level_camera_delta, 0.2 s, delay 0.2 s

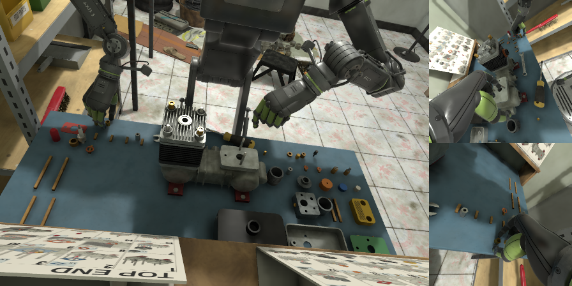R -216 646 610, -1 100 0, -32 0 -95, 13, tips 15 27 124, 15 67 125, 6 44 74, -10 41 66, -22 39 60. L 232 480 518, 0 100 0, 95 0 30, 39, tips 15 -10 124, 15 -84 125, 7 -43 74, -10 -40 66, -21 -39 60. Base. Camera 662, 13 74 66, 98 -18 0

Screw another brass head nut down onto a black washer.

R500501501500500500494t500504500i500496500m500500499r500500500l500500500 L500500500500500500500t500501501i500500500m500500499r500500499l500500500 B500500500
